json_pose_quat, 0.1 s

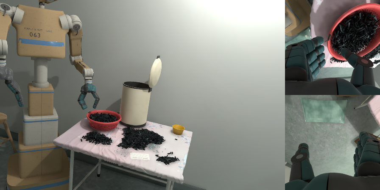R 661 -242 1044, 0 0 -100, 0 100 0, 156, tips 0 -96 181, 43 93 184, 14 93 184, -14 93 184, -43 93 184. L 251 341 840, 29 4 -96, 43 89 16, 53, tips 0 41 180, 43 -38 183, 14 -38 183, -14 -38 183, -43 -38 183. Camera 1938 -162 1472, -83 48 -27, 47 87 13
{"right": {"position": [0.661, -0.242, 1.044], "rotation": [0.001, 0.000, -1.000, 0.001], "gripper": 0.156, "thumb": [0.000, -0.096, 0.181], "index": [0.043, 0.093, 0.184], "middle": [0.014, 0.093, 0.184], "ring": [-0.014, 0.093, 0.184], "little": [-0.043, 0.093, 0.184]}, "left": {"position": [0.251, 0.341, 0.840], "rotation": [0.136, 0.232, 0.962, 0.053], "gripper": 0.053, "thumb": [0.000, 0.041, 0.180], "index": [0.043, -0.038, 0.183], "middle": [0.014, -0.038, 0.183], "ring": [-0.014, -0.038, 0.183], "little": [-0.043, -0.038, 0.183]}}

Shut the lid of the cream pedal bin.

{"right": {"position": [0.662, -0.242, 1.044], "rotation": [0.002, 0.000, -1.000, 0.002]}, "left": {"position": [0.256, 0.343, 0.824]}}
